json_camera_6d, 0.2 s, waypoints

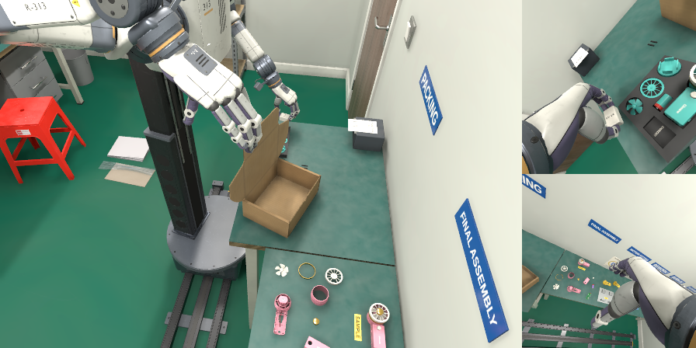R -64 -75 558, -1 68 73, 93 27 -24, 96, tips 15 -12 123, 21 106 124, 4 106 125, -13 107 122, -28 104 102. L 102 -246 1466, 0 68 73, -91 -30 28, 35, tips 15 -21 124, 23 -71 126, 6 -71 125, -10 -41 57, -21 -40 51. Base. Camera 965, 1 -68 -73
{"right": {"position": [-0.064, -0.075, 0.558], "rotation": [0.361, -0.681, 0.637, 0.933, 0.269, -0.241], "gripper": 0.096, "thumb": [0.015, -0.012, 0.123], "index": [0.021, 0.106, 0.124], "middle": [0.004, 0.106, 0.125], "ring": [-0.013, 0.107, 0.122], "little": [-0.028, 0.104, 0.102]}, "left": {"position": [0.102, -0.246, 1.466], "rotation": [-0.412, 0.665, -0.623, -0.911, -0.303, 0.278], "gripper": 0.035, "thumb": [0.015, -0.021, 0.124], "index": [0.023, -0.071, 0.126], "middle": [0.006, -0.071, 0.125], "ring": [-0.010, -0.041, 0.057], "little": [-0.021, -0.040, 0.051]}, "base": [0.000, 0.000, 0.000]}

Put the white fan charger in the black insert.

{"right": {"position": [-0.066, -0.075, 0.557], "rotation": [0.361, -0.682, 0.636, 0.933, 0.269, -0.241], "gripper": 0.096, "thumb": [0.015, -0.012, 0.123], "index": [0.021, 0.106, 0.124], "middle": [0.004, 0.106, 0.125], "ring": [-0.013, 0.107, 0.122], "little": [-0.028, 0.104, 0.102]}, "left": {"position": [0.059, -0.235, 1.450], "rotation": [-0.264, 0.705, -0.658, -0.964, -0.196, 0.178], "gripper": 0.020, "thumb": [0.017, -0.035, 0.121], "index": [0.023, -0.063, 0.124], "middle": [0.006, -0.064, 0.123], "ring": [-0.010, -0.041, 0.057], "little": [-0.021, -0.040, 0.051]}, "base": [0.000, 0.000, 0.000]}
